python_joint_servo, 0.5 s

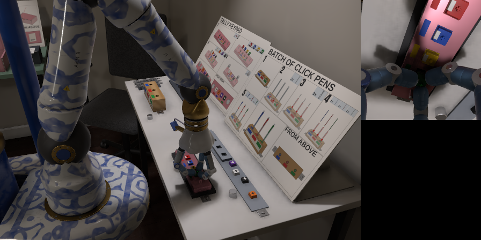R joints -13 10 3 135 -7 35 14, 363 69 29, 3 -6 -100, 99 14 2, 11, tips 0 -13 132, 13 7 133, -12 7 133. Torso joints 438. Camera 306 -586 596, 2 86 -52, 100 -3 -2
arm.servo_j([-0.230, 0.169, 0.048, 2.361, -0.125, 0.606, 0.238])
arm.gripper.move(0.011)
arm.move_thumb(0.000, -0.013, 0.132)
arm.move_index(0.013, 0.007, 0.133)
arm.move_middle(-0.012, 0.007, 0.133)
torso.move(0.438)

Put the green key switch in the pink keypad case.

arm.servo_j([-0.167, 0.190, 0.063, 2.357, -0.026, 0.593, 0.108])
arm.gripper.move(0.000)
arm.move_thumb(0.000, -0.010, 0.130)
arm.move_index(0.004, 0.005, 0.128)
arm.move_middle(-0.004, 0.004, 0.129)
